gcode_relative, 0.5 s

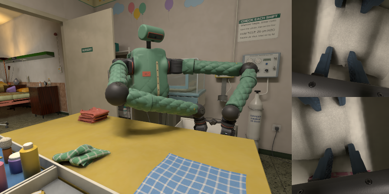R 565 237 711, 15 21 -97, 75 -66 -3, 30. L 625 304 712, -13 -9 -99, -74 67 3, 31. Base. Camera 1330 -298 1143, -97 20 -16, 21 98 -2

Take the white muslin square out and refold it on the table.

T1 G91 G1 X-0.1 Y1.2 Z-3.1 A-0.1 B0.0 C0.0 S17.2
T2 G91 G1 X-1.0 Y-0.7 Z-3.7 A-0.1 B0.1 C0.0 S17.7
